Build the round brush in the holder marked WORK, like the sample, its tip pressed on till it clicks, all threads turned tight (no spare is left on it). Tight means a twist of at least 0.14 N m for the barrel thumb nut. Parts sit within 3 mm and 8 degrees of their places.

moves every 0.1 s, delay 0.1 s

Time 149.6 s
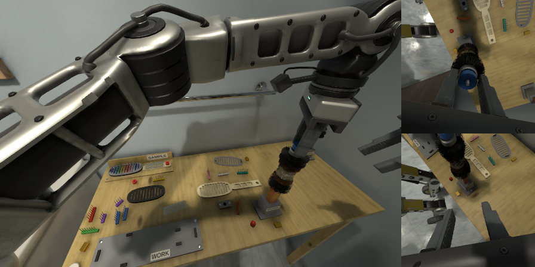C535 R591554301445582517529500596042e628524221 L557552309500600500541500591026e486507299

hold
L500500500500504500500
L500500500500523500491
L500500500500543500500
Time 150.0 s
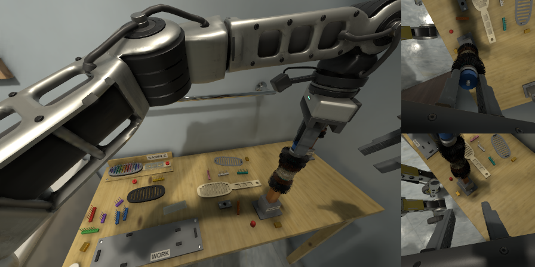C535 R591554301445582517529500596042e628524221 L557552309500600500548500588026e486507299

L500500500500553500500
L500500500500555500500
L500500500500555500500
L500500500500554500500
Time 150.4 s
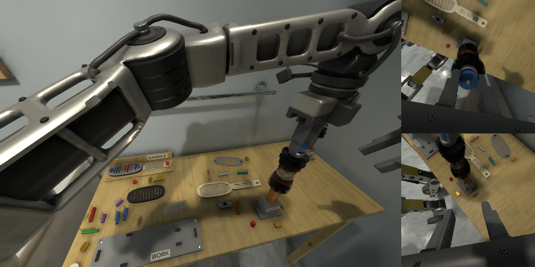C535 R591554301445582517529500596042e628524221 L557552308500600500599500517026e486509300

L500500500500554500500
L500500500500555500500
L500500500500555500500
L500500500500555500500
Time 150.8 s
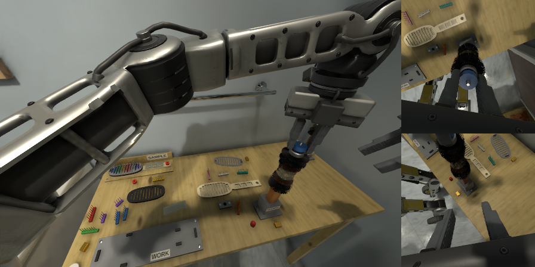C535 R591554301445582517529500596042e628524221 L557552308500600500585500447026e486510300

L500500500500555500500
L500500500501555500500
L500500500501555500500
L500500501500554500500
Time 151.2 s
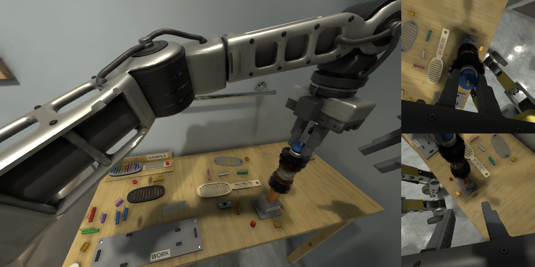C535 R591554301445582517529500596042e628524222 L557552308500600500507500400026e487512301

L500500501500554500500e500497499
L500500500501555500500
L500500500501555500500
L500500501500555500500
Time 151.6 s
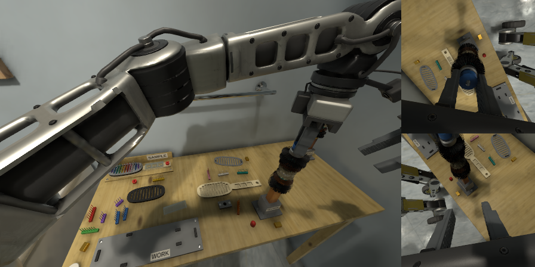C535 R591554301445582517529500596042e628524222 L557552308500600500431500428026e487512301

L500500501500555500500
L500500500501555500500
L500500500501555500500e499497500
L500499500500555500500e498494499
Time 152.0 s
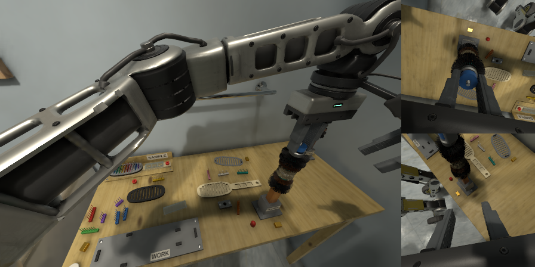C535 R591554301445582517529500596042e628524222 L557553308500600500400500503026e487513301

L500499500500554500500
L500499500500554500500
L500499500500555500500
L500499500500551500500
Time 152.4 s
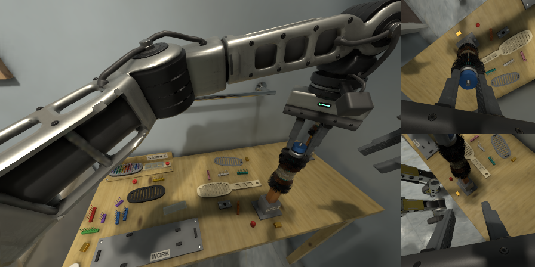C535 R591554301445582517529500596042e628524221 L557553309500600500435500576026e487513301

L500500500500532500500
hold
hold
L500499500500500500500
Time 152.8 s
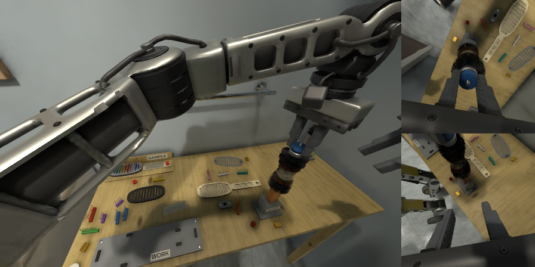C535 R591554301445582517529500596042e628524221 L557553309500600500459500591026e487513301

hold
L500499500500500500514
hold
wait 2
L500501500500496500500
